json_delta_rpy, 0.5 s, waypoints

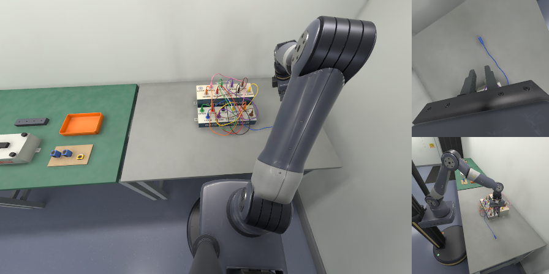R 557 -192 188, -3 -33 -94, -100 9 0, 23. Base. Camera 8 155 740, 49 1 -87, 3 -100 0

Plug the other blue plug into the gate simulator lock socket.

{"arm": {"position": {"x": -26.9, "y": -51.2, "z": -49.4}, "rotation": {"roll": -19.4, "pitch": 2.0, "yaw": 8.9}}, "base": {"forward": -0.1, "left": -0.1, "turn_left": 0.0}}
